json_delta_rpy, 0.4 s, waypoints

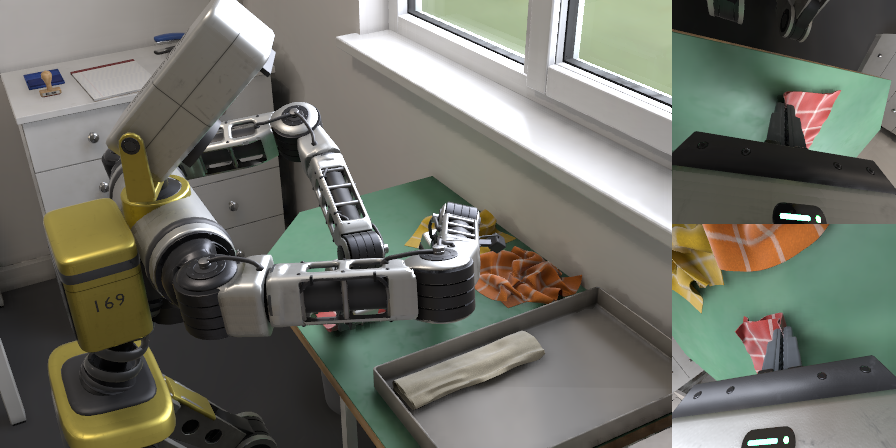R 502 -65 28, 9 41 -91, -1 -91 -41, 2. L 307 -64 28, 0 41 -91, 1 91 41, 2. Base. Camera -151 -1078 875, 35 79 -50, 90 -44 -5

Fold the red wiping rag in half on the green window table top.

{"right": {"position": {"x": -0.3, "y": -8.2, "z": -6.7}, "rotation": {"roll": 1.0, "pitch": -0.1, "yaw": 0.0}, "grip": 0.00}, "left": {"position": {"x": -0.2, "y": -8.1, "z": -6.9}, "rotation": {"roll": 0.8, "pitch": -0.1, "yaw": 0.2}, "grip": 0.00}}
